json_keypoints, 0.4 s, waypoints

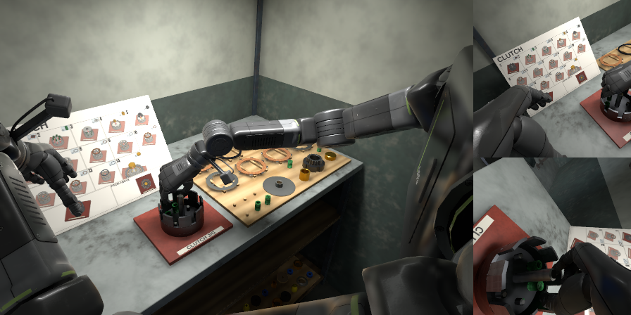R 586 -100 824, 32 -16 -93, 49 87 2, 11, tips 15 28 124, 16 65 126, 7 44 70, -10 41 63, -22 39 57. L 593 148 1014, -17 -30 -94, -87 49 0, 96, tips 15 12 123, 21 -106 124, 4 -106 125, -13 -107 122, -28 -104 102. Base. Camera 132 371 1349, 41 -74 -52, -87 -50 2
{"right": {"points": [548.0, -81.1, 935.9, 578.6, -113.6, 823.4, 593.8, -86.4, 824.0], "thumb": [15.3, 28.5, 124.3], "index": [15.7, 65.3, 125.7], "middle": [6.7, 43.8, 70.3], "ring": [-9.8, 41.4, 63.2], "little": [-21.8, 39.0, 57.3]}, "left": {"points": [613.4, 183.4, 1126.3, 542.7, 175.9, 1013.6, 644.0, 119.3, 1013.5], "thumb": [15.1, 12.0, 123.1], "index": [21.1, -105.7, 124.2], "middle": [4.0, -106.2, 125.3], "ring": [-12.6, -106.9, 121.5], "little": [-28.1, -104.4, 102.2]}, "base": [0.0, 0.0, 0.000]}

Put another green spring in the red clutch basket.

{"right": {"points": [532.6, -95.1, 991.4, 559.2, -128.3, 878.0, 576.5, -99.6, 878.6], "thumb": [14.3, 25.5, 124.3], "index": [14.7, 68.4, 125.8], "middle": [6.0, 43.6, 73.5], "ring": [-9.8, 41.3, 65.8], "little": [-20.6, 38.9, 59.7]}, "left": {"points": [613.3, 183.3, 1126.5, 542.6, 175.9, 1013.8, 643.9, 119.4, 1013.6]}, "base": [-0.1, 0.0, 0.000]}
